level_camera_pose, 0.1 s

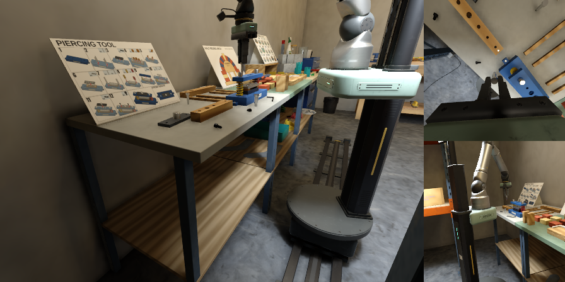R 117 17 853, -1 100 0, -37 0 93, 15. Base. Camera 1020, -1 38 93, 100 3 0
R529504463499600500463500593015 B500500500

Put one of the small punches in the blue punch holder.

R532498475500600500483500599010
